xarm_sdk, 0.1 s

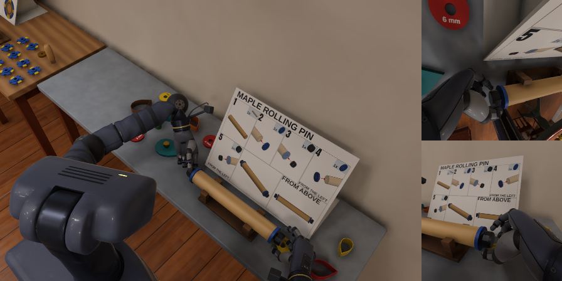R 472 -130 860, 26 71 -65, 92 1 38, 28, tips 15 17 124, 15 76 125, 6 44 74, -10 41 66, -21 39 60. L 469 224 857, -67 -71 -22, -30 -1 95, 28, tips 15 -17 124, 15 -77 126, 7 -43 74, -10 -40 66, -22 -39 60. Base. Camera 19 -274 1795, 48 44 -76, 68 -73 0
right.set_servo_cartesian([471.6, -130.3, 860.3, 149.8, -40.8, 111.2])
right.set_gripper_position(248)
right.move_thumb(15.0, 16.9, 124.3)
right.move_index(15.4, 76.5, 125.2)
right.move_middle(6.3, 43.5, 74.2)
right.move_ring(-9.7, 40.5, 65.8)
right.move_little(-21.1, 38.7, 59.8)
left.set_servo_cartesian([469.3, 224.1, 856.9, 102.9, -12.1, -45.9])
left.set_gripper_position(250)
left.move_thumb(15.4, -16.7, 124.3)
left.move_index(15.2, -76.8, 125.8)
left.move_middle(6.6, -43.0, 73.8)
left.move_ring(-10.2, -40.4, 66.1)
left.move_little(-21.5, -38.8, 59.8)
base.move(0.0, 0.0, 0.0)

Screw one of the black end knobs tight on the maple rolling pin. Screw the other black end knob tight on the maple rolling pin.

right.set_servo_cartesian([471.6, -130.3, 860.1, 150.0, -40.9, 111.1])
right.set_gripper_position(140)
right.move_thumb(15.0, 28.9, 124.3)
right.move_index(15.4, 65.5, 125.2)
right.move_middle(6.3, 43.7, 73.7)
right.move_ring(-9.8, 40.6, 65.8)
right.move_little(-20.8, 38.6, 59.8)
left.set_servo_cartesian([469.1, 224.3, 856.9, 103.4, -12.6, -46.0])
left.set_gripper_position(134)
left.move_thumb(15.4, -28.8, 124.3)
left.move_index(15.2, -63.9, 125.8)
left.move_middle(6.6, -43.0, 73.9)
left.move_ring(-10.2, -40.4, 66.2)
left.move_little(-21.3, -38.7, 59.8)
